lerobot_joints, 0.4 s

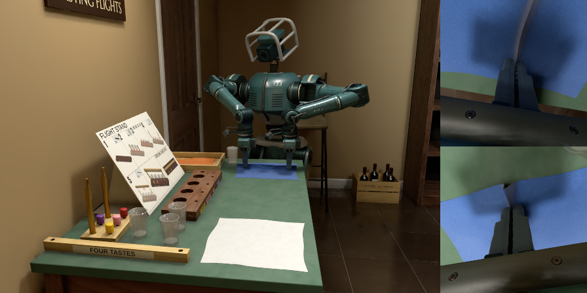R joints 102 -9 -122 61 -61 68 -50, 505 72 26, 0 0 -100, -94 -34 0, 2. L joints 97 53 -109 106 91 -76 -17, 444 245 25, -1 0 -100, -93 -36 1, 2. Torso joints 361. Base. Camera 1852 753 488, -83 -50 -25, -51 86 -3
{"right_j1.pos": 102.0, "right_j2.pos": -8.9, "right_j3.pos": -122.4, "right_j4.pos": 60.5, "right_j5.pos": -60.8, "right_j6.pos": 67.7, "right_j7.pos": -49.7, "right_grip.pos": 2, "left_j1.pos": 97.3, "left_j2.pos": 52.9, "left_j3.pos": -108.9, "left_j4.pos": 106.3, "left_j5.pos": 90.9, "left_j6.pos": -76.2, "left_j7.pos": -16.7, "left_grip.pos": 2, "t1.pos": 360.7, "forward.pos": 0.0, "left.pos": 0.0, "turn_left.pos": 0.0}

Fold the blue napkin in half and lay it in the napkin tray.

{"right_j1.pos": 106.7, "right_j2.pos": -7.6, "right_j3.pos": -119.3, "right_j4.pos": 61.7, "right_j5.pos": -58.9, "right_j6.pos": 72.2, "right_j7.pos": -49.9, "right_grip.pos": 0, "left_j1.pos": 101.6, "left_j2.pos": 53.9, "left_j3.pos": -105.5, "left_j4.pos": 107.1, "left_j5.pos": 95.2, "left_j6.pos": -82.2, "left_j7.pos": -17.3, "left_grip.pos": 1, "t1.pos": 361.0, "forward.pos": -0.1, "left.pos": -0.1, "turn_left.pos": 0.0}
